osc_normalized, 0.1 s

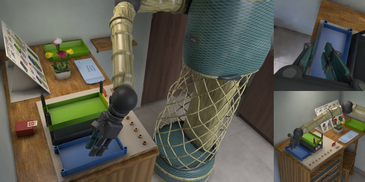R 900 287 121, 46 -4 -89, -8 -100 0, 24. Base. Camera 1110 805 838, -46 -64 -62, -85 52 8

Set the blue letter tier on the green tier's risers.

[0.002, 0.003, -0.024, 0.000, 0.000, 0.000, 0.58, 0.000, 0.000, 0.000]
